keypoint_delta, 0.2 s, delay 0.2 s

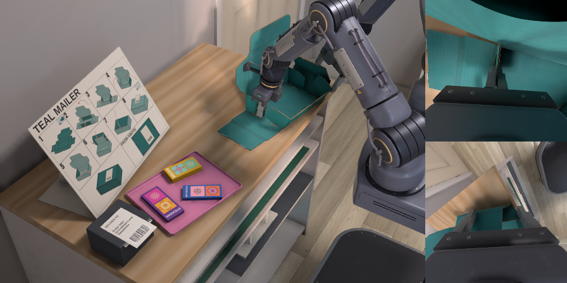R 375 971 1470, -29 95 14, 45 27 -85, 95. L 153 1021 1345, -15 98 10, 56 1 83, 2. Base. Camera 1040, 0 65 76, 100 0 0

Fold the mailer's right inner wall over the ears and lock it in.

R456494517510502505517503509 L504516494495499503499499511 B500500500
